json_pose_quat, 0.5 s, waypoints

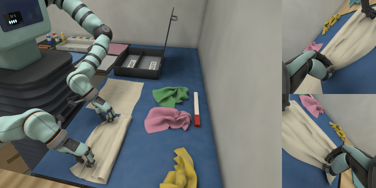R 393 -261 12, 3 0 -100, 100 3 3, 12, tips 14 29 103, 18 52 104, 3 55 105. L 380 -56 11, 3 0 -100, -100 0 -3, 7, tips 14 -34 101, 18 -52 104, 3 -54 104. Base. Camera 662 -528 527, -21 79 -58, 97 25 0
{"right": {"position": [0.393, -0.261, 0.012], "rotation": [0.012, 0.695, 0.719, 0.013], "gripper": 0.012, "thumb": [0.014, 0.029, 0.103], "index": [0.018, 0.052, 0.104], "middle": [0.003, 0.055, 0.105]}, "left": {"position": [0.380, -0.056, 0.011], "rotation": [0.013, -0.707, 0.707, -0.011], "gripper": 0.007, "thumb": [0.014, -0.034, 0.101], "index": [0.018, -0.052, 0.104], "middle": [0.003, -0.054, 0.104]}, "base": [0.000, 0.000, 0.000]}

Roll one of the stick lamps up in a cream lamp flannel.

{"right": {"position": [0.395, -0.261, 0.010], "rotation": [0.013, 0.695, 0.719, 0.013], "gripper": 0.000, "thumb": [0.014, 0.037, 0.101], "index": [0.017, 0.045, 0.102], "middle": [0.003, 0.051, 0.104]}, "left": {"position": [0.382, -0.056, 0.009], "rotation": [0.016, -0.707, 0.707, -0.014], "gripper": 0.000, "thumb": [0.014, -0.037, 0.101], "index": [0.018, -0.047, 0.103], "middle": [0.003, -0.051, 0.103]}}
